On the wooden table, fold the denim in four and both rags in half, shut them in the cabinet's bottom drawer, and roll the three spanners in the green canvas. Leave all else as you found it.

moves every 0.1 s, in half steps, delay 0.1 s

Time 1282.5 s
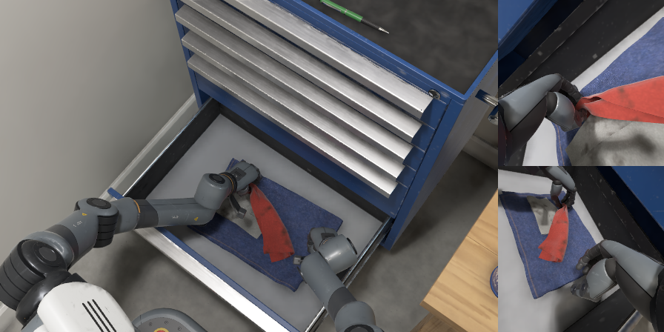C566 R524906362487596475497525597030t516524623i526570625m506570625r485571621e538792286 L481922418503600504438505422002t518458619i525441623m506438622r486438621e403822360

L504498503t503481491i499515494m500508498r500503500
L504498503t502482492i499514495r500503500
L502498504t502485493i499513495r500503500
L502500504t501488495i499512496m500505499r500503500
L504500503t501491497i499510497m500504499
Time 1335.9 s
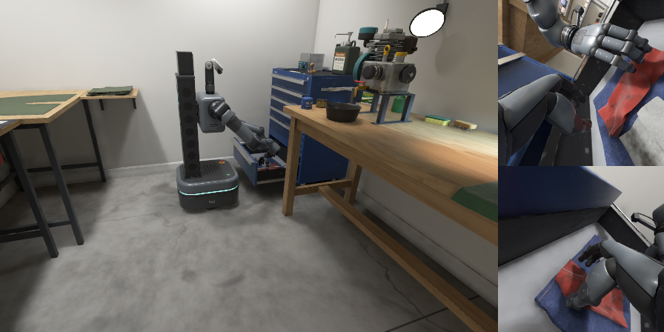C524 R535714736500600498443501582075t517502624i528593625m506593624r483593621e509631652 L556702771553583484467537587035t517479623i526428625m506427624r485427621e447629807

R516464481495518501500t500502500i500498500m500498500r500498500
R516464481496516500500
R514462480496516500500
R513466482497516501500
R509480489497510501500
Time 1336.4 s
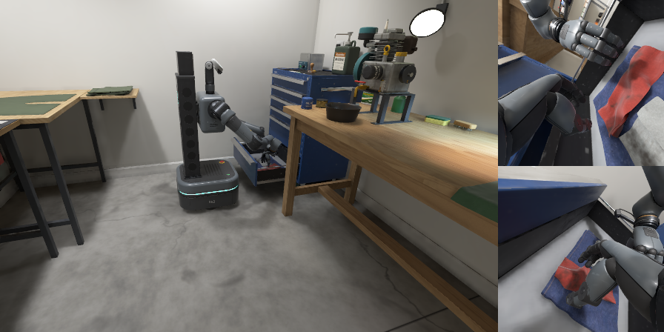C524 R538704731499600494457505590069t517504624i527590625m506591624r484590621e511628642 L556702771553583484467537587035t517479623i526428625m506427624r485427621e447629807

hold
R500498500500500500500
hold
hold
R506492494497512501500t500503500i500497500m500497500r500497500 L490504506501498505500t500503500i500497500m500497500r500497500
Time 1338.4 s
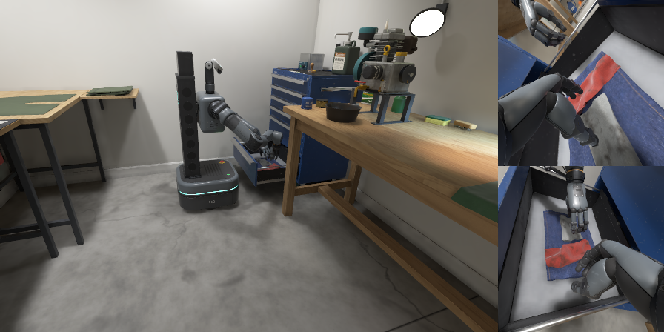C524 R548687717482597485526519595020t517528624i525565625m506565624r486566621e509622624 L536710780521598501453509588089t517506623i528401625m506400625r483400622e445615818

R513480482494524503500 L476510509506498513500
R510480483494522503500 L476508509505498512500
R508488491496514502500 L485506505503498506500
L496502502
R500500500
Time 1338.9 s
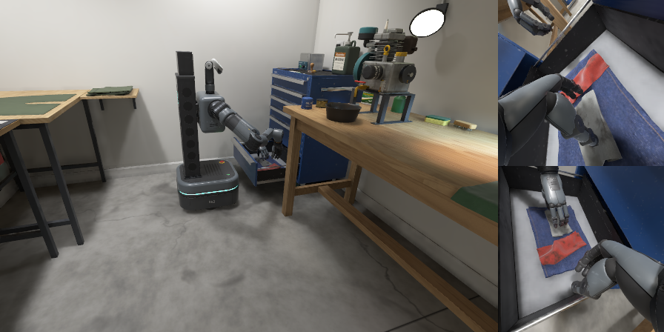C524 R551683713477596485543524587019t517529624i525565625m506565624r486566621e509620622 L530712782511599505451501587089t517506623i528401625m506400625r483400622e445613819

hold
L500502500
L500512500
L499524497
L499528497
L500528500
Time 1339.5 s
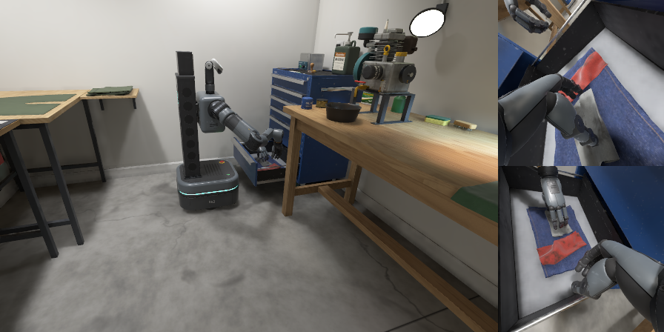C524 R551683713477596485542524587019t517529624i525565625m506565624r486566621e509620622 L530716782511599505451501587089t517506623i528401625m506400625r483400622e445615818

L500526500
L500528500
L500528500
L500526500i500499500m500499500
L502516504501498503500
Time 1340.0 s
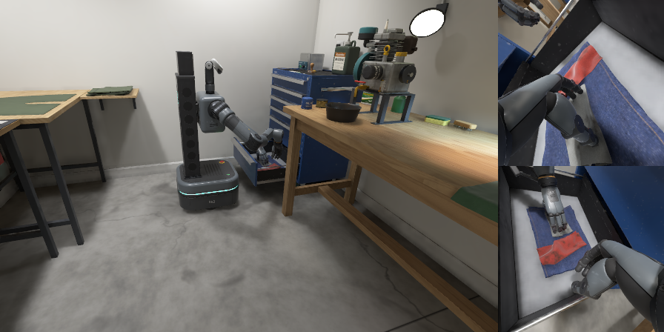C524 R551683713477596485542524587019t517529624i525565625m506565624r486566621e509620622 L530723781511599505451501587089t517506623i528401625m506400625r483400622e447620814

L506506506499494502500
L509500508500492500500
L509500508501494498500
L509498508501494498500
L508498510500492500500e508494502
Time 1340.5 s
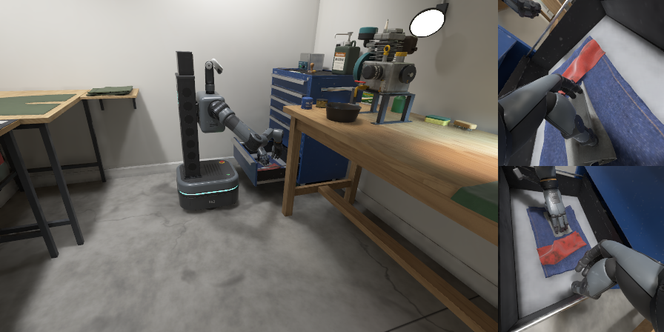C524 R551683713477596485542524587019t517529624i525565625m506565624r486566621e509620622 L532725783511599506446501584090t517506623i528400625m506400625r483400622e448621813

L508500510500492500500
L509500508500494500500
L508500507500494500500
L508498507500494500500
L504500505
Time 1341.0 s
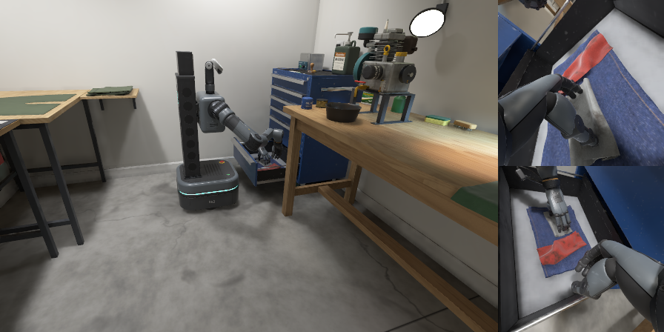C524 R551683713477596485542524587019t517529624i525565625m506565624r486566621e509620622 L535724786510599506440501580090t517506623i528400625m506400625r483400622e449620813

hold
hold
hold
L497494498502500497500i500501500m500501500
L494488494504500493500
L490486494505500491500
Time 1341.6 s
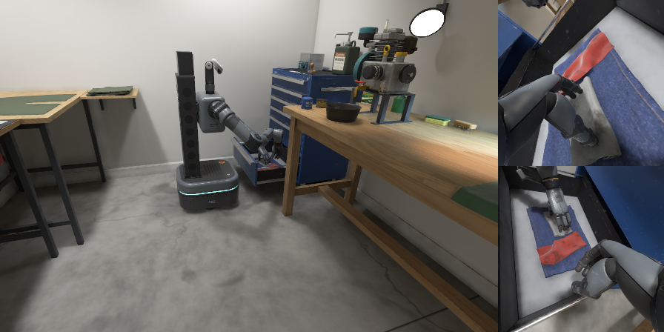C524 R551683713477596485542524587019t517529624i525565625m506565624r486566621e509620622 L535724786511599507440501580090t517506623i528400625m506400625r483400622e449620813

L491488492503502490500t500501500i500499500m500499500
L487498490m500499500
L488506488499502497500
L491508492
L497504498500502500500
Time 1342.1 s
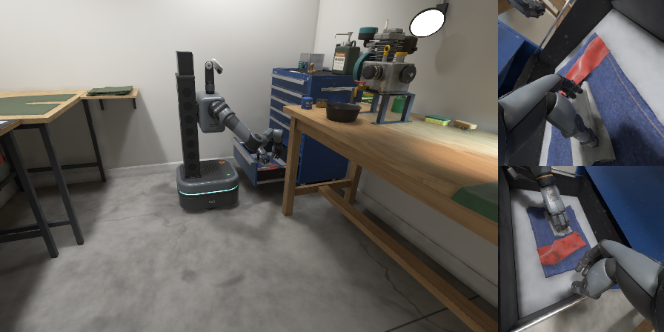C524 R551683713477596485542524587019t517529624i525565625m506565624r486566621e509620622 L532722784517598509441503581091t517507623i528400625m506400625r483400621e445618816

hold
hold
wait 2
L500502500
L500504500
L500504500
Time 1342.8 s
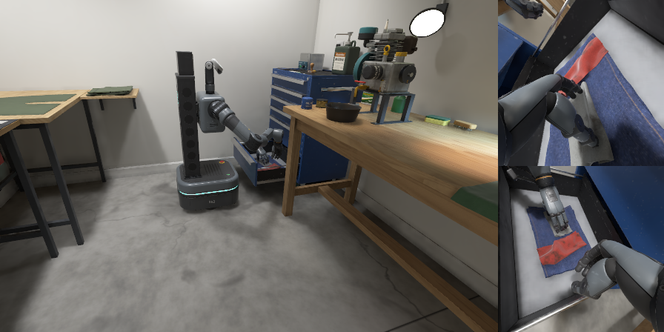C524 R551683713477596485542524587019t517529624i525565625m506565624r486566621e509620622 L532723783517598509442503581091t517507623i528400625m506400625r483400621e445619815

L500504500
L500504500
L498504499
L500504500
L500504500
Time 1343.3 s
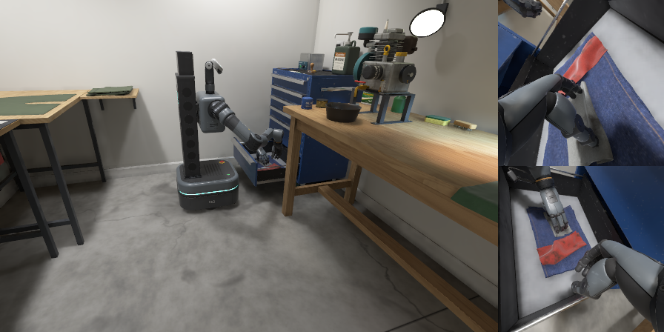C524 R551683713477596485542524587019t517529624i525565625m506565624r486566621e509620622 L531724783517598509442503581091t517507623i528400625m506400625r483400621e446620815

L500504500
L500504500
L500500500
Lt500499500
hold
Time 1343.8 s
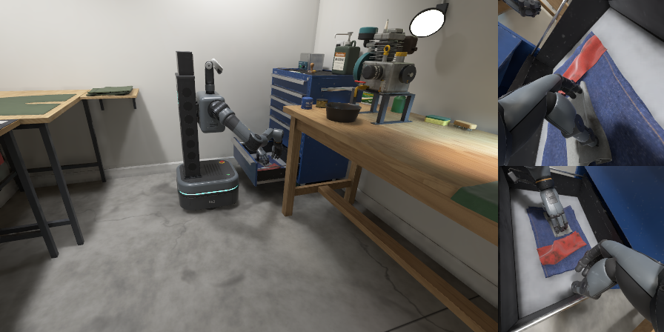C524 R551683713477596485542524587019t517529624i525565625m506565624r486566621e509620622 L532725783517598509442503581092t517508623i529399625m506400625r483400621e446620815

Li500501500
hold
hold
hold
hold
L501496498505502503500t500499501
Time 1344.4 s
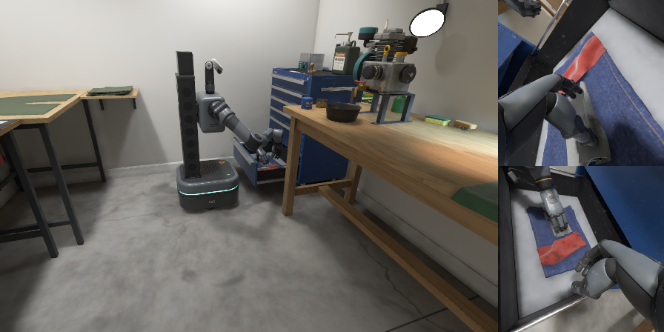C524 R551683713477596485542524587019t517529624i525565625m506565624r486566621e509620622 L532725783517598509442503581091t517507623i528400625m506400625r483400621e446620815

L502494497511502509500
L504494498513502510500
L504492498514502508500t501500500
L502492497514502508500t500501500e513494498
L503494499512502507500t500504499i500497500m500497500r500497500
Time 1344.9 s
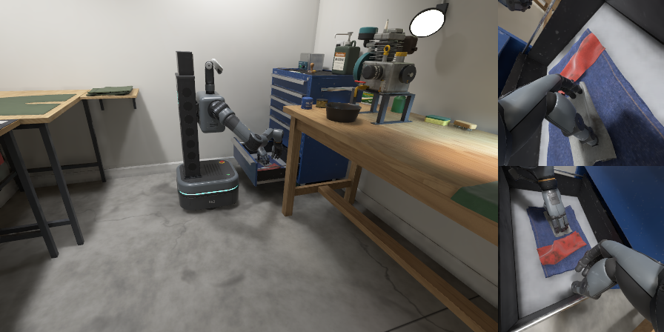C524 R551683713477596485542524587019t517529624i525565625m506565624r486566621e509620622 L532723783510598519444490582090t517506624i528400625m506399625r483400621e448618815

L503498502507508504500t500506498i501494499m500495500r499494500
L505500503502512501500i501494499m500495500
L507500504500516500500t500503499i500496498
L507500504499518502500
L507500504499518502500
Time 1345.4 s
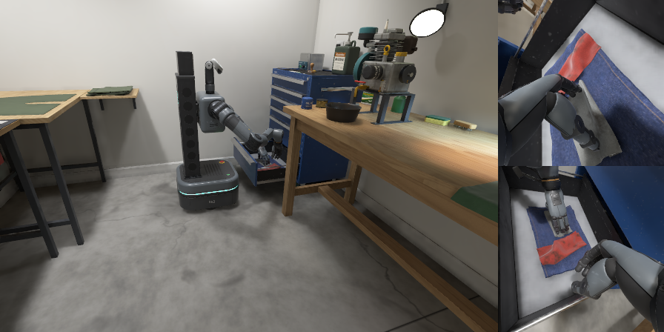C524 R551683713477596485542524587019t517529624i525565625m506565624r486566621e509620622 L533723784510597521454486588096t517512622i529396624m506394625r482394622e453616814

L508500502498516499500
L507500504498516499500i500496498
L507500504498516499500
L509500505498518499500i501495498e515500490
L507502504500518500500i500497499
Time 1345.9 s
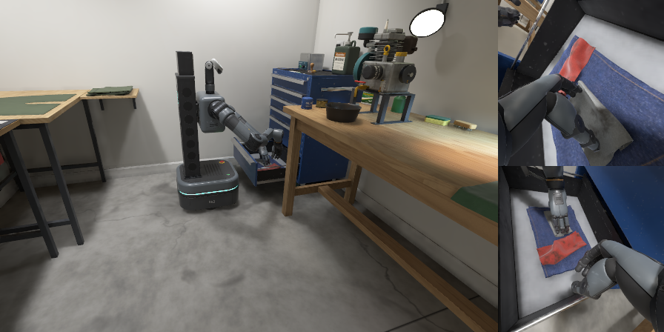C524 R551683713477596485542524587019t517529624i525565625m506565624r486566621e509620622 L535723784514597518467487594096t517512622i529397624m506394625r482394622e455616812

L507500504500516500500
L507500504497516501500
L507500504497516501500
L507500504498516499500i500499500
L503502502496510500500i500501500
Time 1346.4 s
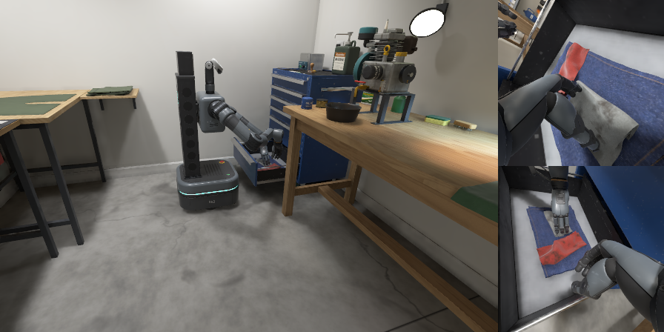C524 R551683713477596485542524587019t517529624i525565625m506565624r486566621e509620622 L538723785517598513484489598096t517512622i529394624m506394625r482394622e459618808

L500506504491504499500
L501508503488500497500
L498508503488500497500i500499500
L499504502491500499500
L500500500
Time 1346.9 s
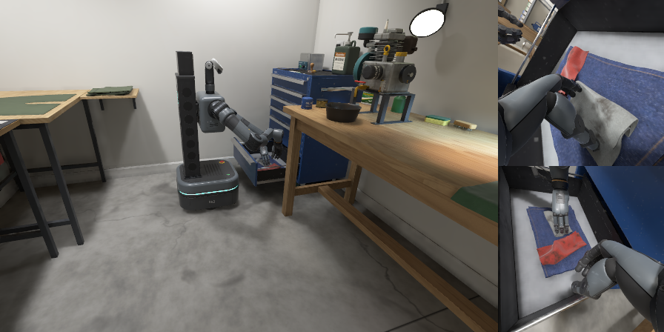C524 R551683713477596485542524587019t517529624i525565625m506565624r486566621e509620622 L538724786519598504486498599096t517512622i529394624m506394625r482394622e459621805

hold
hold
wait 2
L500502500498500499500
L499502502497500498500
L499502502496500500500
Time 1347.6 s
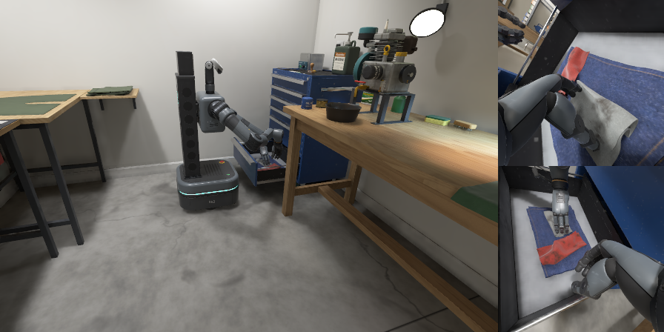C524 R551683713477596485542524587019t517529624i525565625m506565624r486566621e509620622 L538725786519598503486500599096t517512622i529394624m506394625r482394622e460622805

L499502502
L500502500497500501500
L500502500496500500500
L500502500
L499502502497498498500
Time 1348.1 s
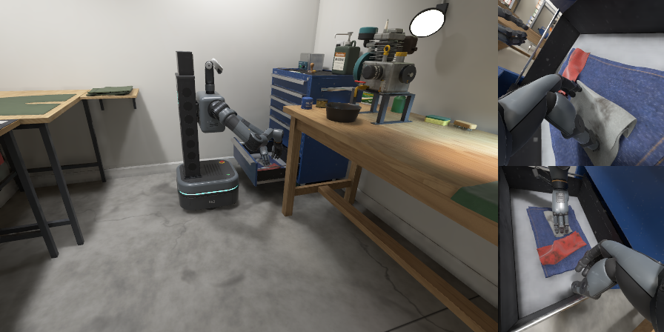C524 R551683713477596485542524587019t517529624i525565625m506565624r486566621e509620622 L538725786519598499486504599096t517512622i529394624m506394625r482394622e460623803

L499502502
L499504502497500501500
L500502500496500500500i500501500
L500500500500500500500
Lt500499500
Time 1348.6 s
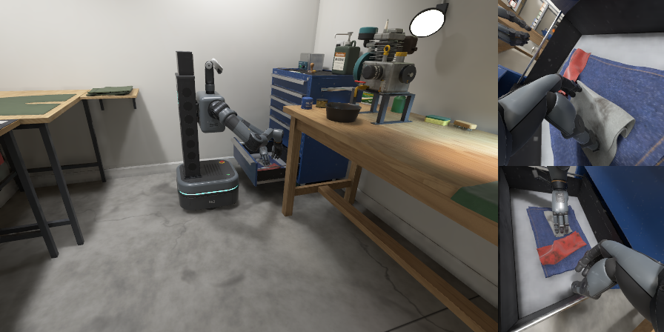C524 R551683713477596485542524587019t517529624i525565625m506565624r486566621e509620622 L538725786520598497485506599096t517512622i529395624m506394625r482394622e460624802

L500500500500500500500
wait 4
Lt501499500
hold
hold
hold
Lt501499500
Lt501498500
Lt501497500
Lt500496501
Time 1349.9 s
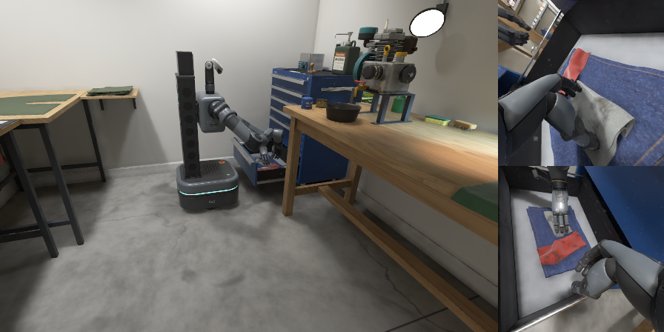C524 R551683713477596485542524587019t517529624i525565625m506565624r486566621e509620622 L538725786520598497485506599096t518509622i529395624m506394625r482394622e460624803

Lt500496501
hold
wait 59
L500502500
L503504499
L504504500502498501500
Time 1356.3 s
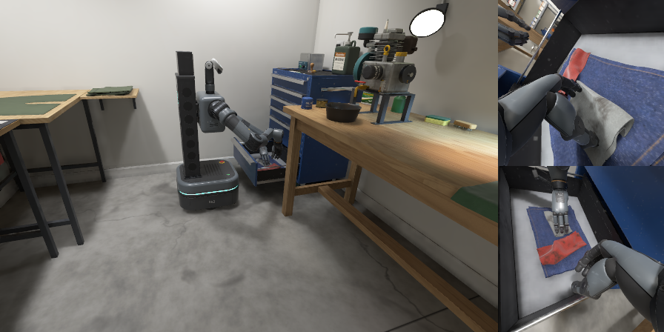C524 R551683713477596485542524587019t517529624i525565625m506565624r486566621e509620622 L538726786520598497485506599096t517507622i529395623m506394625r482394622e460624803

L507502504
L508502507
L508502507498498499500
L508502507
L508502507
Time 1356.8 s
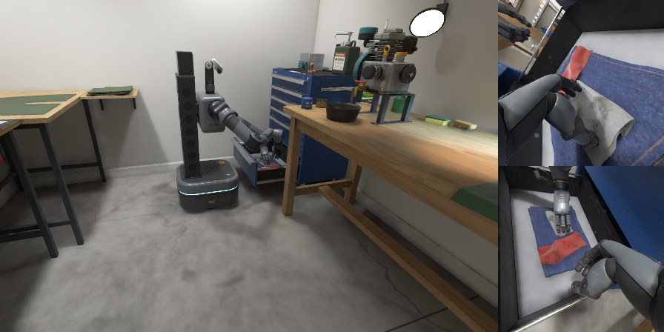C524 R551683713477596485542524587019t517529624i525565625m506565624r486566621e509620622 L540726787520598498483505598096t518507622i529395623m506394625r482394622e462624801

L509502508500498500500
L509502508
L509502505i500502500
L508502507i500503501
L509504508500498500500i500504501
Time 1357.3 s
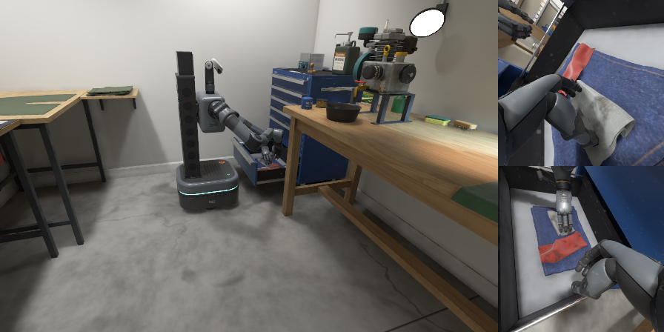C524 R551683713477596485542524587019t517529624i525565625m506565624r486566621e509620622 L542726789520598498482505598095t518506623i529396623m506394625r482394622e465624798

L509504508t499500500i499505501
L509502508i499506502
L506502506500498500500i499506502
L502504504i499506502
Li499506501
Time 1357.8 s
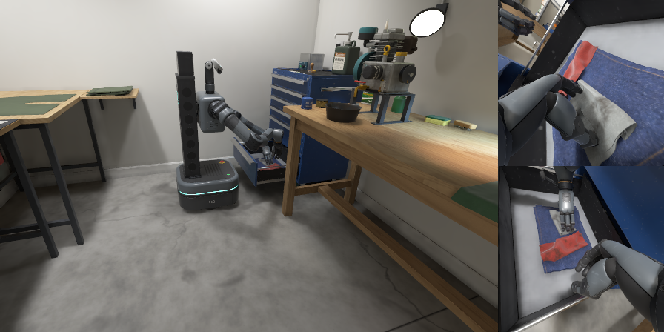C524 R551683713477596485542524587019t517529624i525565625m506565624r486566621e509620622 L544726790519598499481505598093t517506623i528400625m506394625r482394622e470624793

Li499506501
hold
Li499505501
Lt501500500
Li499506501
hold
Li499506501
Li499506501
hold
Li499506501
Li499506501
Li499507501
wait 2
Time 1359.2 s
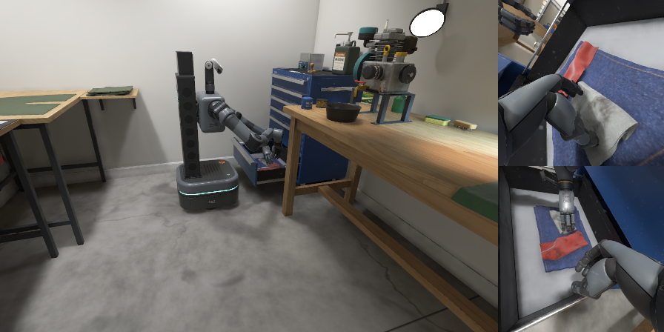C524 R551683713477596485542524587019t517529624i525565625m506565624r486566621e509620622 L545725790520598498481506598091t518507622i528405626m506394625r482394622e471623791

Li499506501
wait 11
Lt501500500
hold
Li500505501
hold
hold
Li500504501
hold
hold
hold
Li500503500
Li500502500
hold
Li500502500
hold
hold
Li500503501
Li500504501
hold
Li500503501
hold
hold
Li500502500
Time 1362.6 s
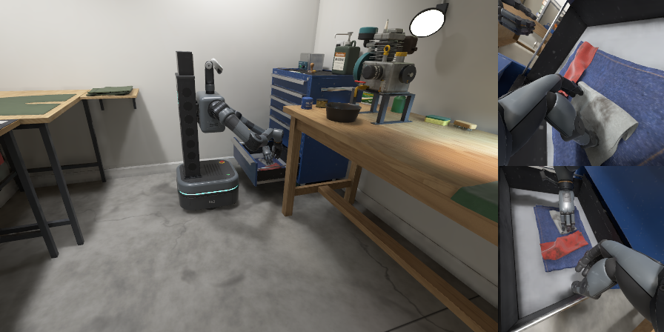C524 R551683713477596485542524587019t517529624i525565625m506565624r486566621e509620622 L545725790520598498481506598091t518507622i528405626m506394625r482394622e471623791

Li500501500
hold
Li500501500
Li500501500
Lt500499501i500501500
Li500501500
hold
Lt500501500
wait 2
L497504501
hold
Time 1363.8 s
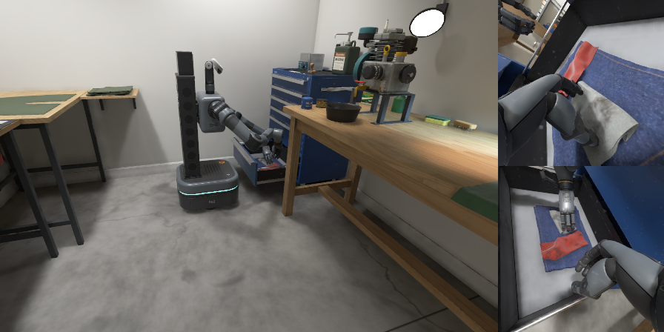C524 R551683713477596485542524587019t517529624i525565625m506565624r486566621e509620622 L545725790520598498481505598092t517507623i528404626m506394625r482394622e471623792

Li500502501
hold
Lt501500500
hold
Li500501500
Li500500499
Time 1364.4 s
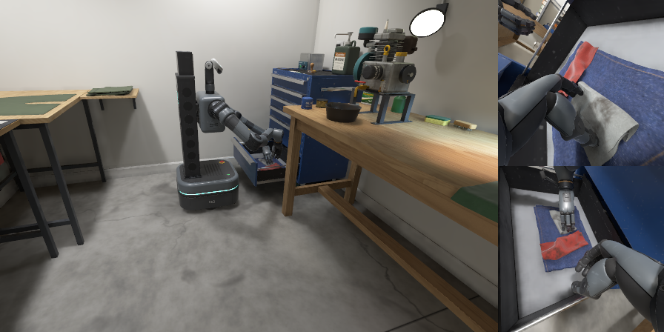C524 R551683713477596485542524587019t517529624i525565625m506565624r486566621e509620622 L545725790520598498481506598091t517507623i528405626m506394625r482394622e470623792

hold
Li500499500
Li500501501
hold
Li500501500
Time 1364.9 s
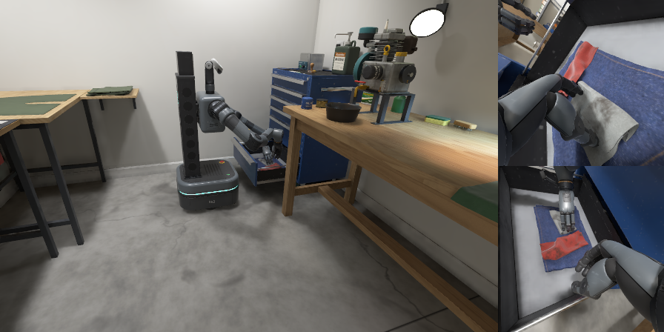C524 R551683713477596485542524587019t517529624i525565625m506565624r486566621e509620622 L545725790520598498481505598092t517507623i528404626m506394625r482394622e470623792

hold
Li500499500
Li500499500
hold
Lt502500500
hold
Li500499499
hold
Li500498499
Lt501500500i500499500
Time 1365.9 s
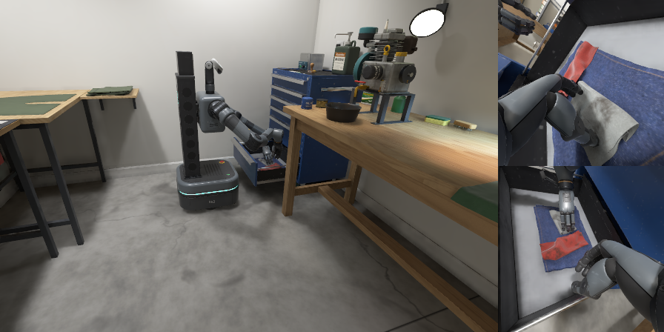C524 R551683713477596485542524587019t517529624i525565625m506565624r486566621e509620622 L545725790520598499481505598092t518507623i528402625m506394625r482394622e470623792

Li500501501
Li500502501
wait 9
Lt500500499
Li500500499
hold
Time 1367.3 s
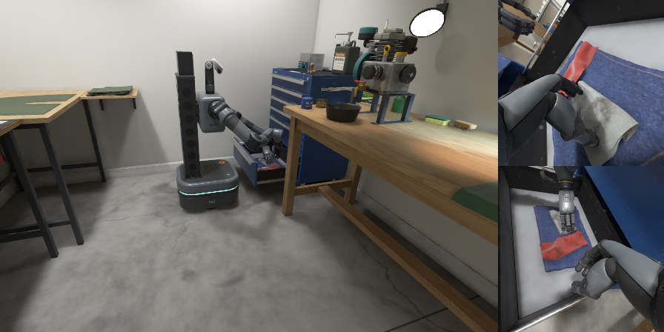C524 R551683713477596485542524587019t517529624i525565625m506565624r486566621e509620622 L545725790520598498481505598092t518507622i528403626m506394625r482394622e470623792

hold
Lt500500501i500501501
Li500502501
Li500504501
hold
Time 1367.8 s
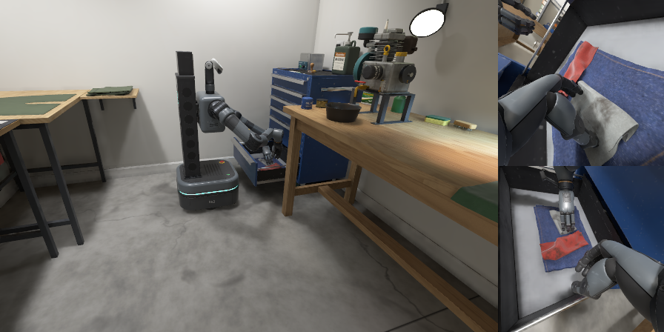C524 R551683713477596485542524587019t517529624i525565625m506565624r486566621e509620622 L545725790520598498481506598093t517508623i528403626m506394625r482394622e470624792

Li500503501
Li500504501
hold
Lt501500500
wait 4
L498488503t500493502i500504500m500505500r500504500
L492470502t499494501i500501499m500511500r501509500
L489460498501500498500t499496501i500498499m500505500
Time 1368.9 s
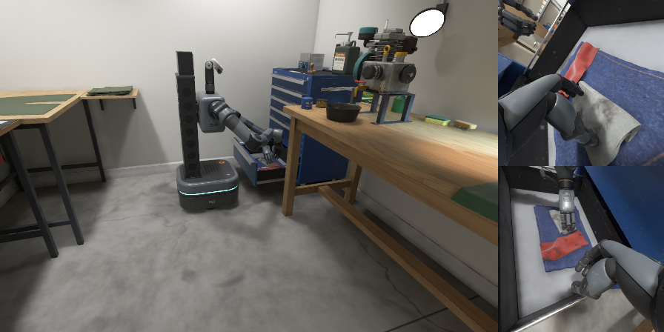C524 R551683713477596485542524587019t517529624i525565625m506565624r486566621e509620622 L544722791519598499481505598084t517503624i528408626m506399625r482398622e465623799

L490460497500498500500t500487501i500501500r501506499
L492466502501488503500t500499500i500500499m500502500r500500499e471474545
L492472509500476504500t500497500i500503500m500509500r500504500e472470544
L493472512499468506500t500500499i500502499m500512500r500505500
L493472512499468509500i500504500m500505500
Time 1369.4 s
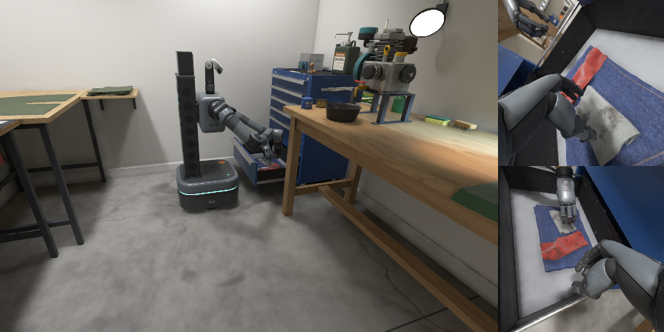C524 R551683713477596485542524587019t517529624i525565625m506565624r486566621e509620622 L542714792517599502468504595075t517498624i528407625m506406625r483404621e458617810

L494472510500470507500t500498500i500504500m500504500r500505500
L494472510500468507500t500495500i500504500m500502500r500505500
L494472510500468507500t500482499i499510500m500507499
L494474510500468507500t500497500i500504500m500504500r500504500
L495484509499468506500t500498500i500504500m500504500r500505500
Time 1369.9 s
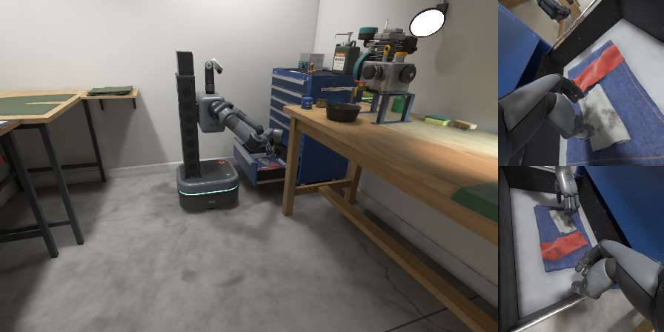C524 R551683713477596485542524587019t517529624i525565625m506565624r486566621e509620622 L540707795509599506441500581055t517487624i527416625m506415624r484412621e452608818

L498490508496468502500
L496496507497468501500e498474511
L496496507497468501500
L497494505497468501500r500501500
L497496505497468501500
